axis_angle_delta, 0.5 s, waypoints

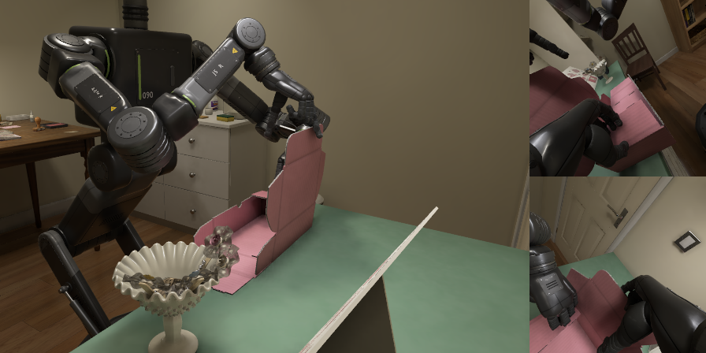R 484 1 1042, 4 1 -100, 92 39 4, 70, tips 15 -12 123, 15 102 125, 7 43 75, -10 40 66, -21 39 60. L 424 85 867, 2 -21 -98, -8 97 -22, 29, tips 16 -27 123, 21 -70 125, 4 -71 125, -12 -66 122, -27 -68 109. Base. Camera 883 -808 1209, -48 83 -29, 86 51 3

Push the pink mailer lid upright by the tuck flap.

right position: -2.6 -0.1 0.2; rotation: -0.11 0.93 0.35 0.5; gripper: 7.2; thumb: 0.0 0.0 0.0; index: -0.1 0.6 -0.2; middle: 0.0 0.1 -0.1; ring: 0.0 0.0 0.0; little: 0.0 0.0 0.0
left position: -0.1 -0.1 -0.9; rotation: -0.95 0.15 -0.28 0.4; gripper: 3.4; thumb: -0.1 0.4 0.1; index: 0.0 -0.1 0.0; middle: 0.0 0.0 0.0; ring: 0.0 0.0 0.0; little: 0.0 0.0 0.0
base: 0.0 0.0 0.0
